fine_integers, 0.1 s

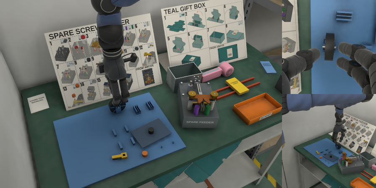R 810 -203 94, 0 0 -100, -94 34 0, 30, tips 0 -27 176, 15 26 178, -15 25 178. Base. Camera 268 198 734, 52 -51 -69, -69 -72 0
81012,-20293,9413,17979,-25717,-26,3008,0,-2711,17642,1517,2564,17814,-1517,2531,17808,0,0,0

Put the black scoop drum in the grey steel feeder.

80926,-20288,8047,18000,-25719,-14,3070,0,-2751,17650,1517,2599,17824,-1517,2568,17818,2,0,-2
